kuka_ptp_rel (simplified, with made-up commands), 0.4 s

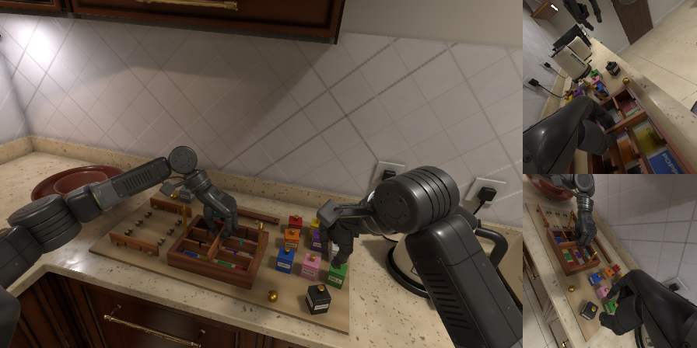R joints 94 62 -49 106 93 -94 15, 444 -278 222, 0 1 -100, 86 50 0, 16, tips 15 25 124, 15 68 126, 6 43 75, -10 40 66, -21 39 60. L joints 89 15 -68 61 106 -80 -44, 553 -7 87, -5 -5 -100, -2 100 -5, 3, tips 13 -38 123, 20 -55 125, 6 -55 124, -10 -40 66, -21 -39 60. Torso joints 274. Base. Camera 46 -227 588, 85 20 -49, 28 -96 8

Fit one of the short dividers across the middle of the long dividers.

R: PTP_REL {A1 -0.02, A2 -0.06, A3 -0.04, A4 -0.10, A5 -0.04, A6 0.01, A7 -0.06}
R: GRIP(15.1)
L: PTP_REL {A1 0.05, A2 -0.69, A3 -0.02, A4 -1.35, A5 0.07, A6 -0.29, A7 -0.59}
L: GRIP(0.0)
